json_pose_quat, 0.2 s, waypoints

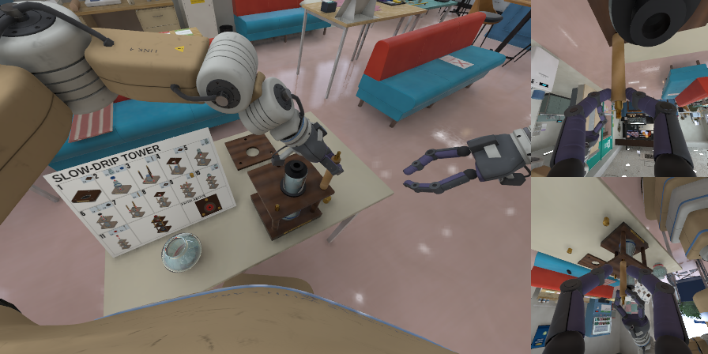R 358 -304 300, 18 55 -82, -95 32 0, 19, tips 0 -18 146, 0 18 147. L 395 -140 298, 20 -68 -71, 96 29 -1, 15, tips 0 15 145, 0 -17 146. Base. Head 4 54. Camera 94 2 634, 58 4 -81, 7 -100 0
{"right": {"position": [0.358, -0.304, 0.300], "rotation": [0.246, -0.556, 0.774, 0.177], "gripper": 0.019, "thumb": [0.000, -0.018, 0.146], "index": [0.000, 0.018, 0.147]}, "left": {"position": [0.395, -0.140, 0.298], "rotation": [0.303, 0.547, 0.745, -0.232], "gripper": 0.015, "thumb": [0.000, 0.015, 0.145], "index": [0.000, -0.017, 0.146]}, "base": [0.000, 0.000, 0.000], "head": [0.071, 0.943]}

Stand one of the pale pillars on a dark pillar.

{"right": {"index": [0.000, 0.017, 0.147]}, "left": {"position": [0.395, -0.139, 0.289], "rotation": [0.305, 0.547, 0.745, -0.231], "gripper": 0.001, "thumb": [0.000, -0.005, 0.135], "index": [0.000, 0.014, 0.130]}, "head": [0.070, 0.942]}
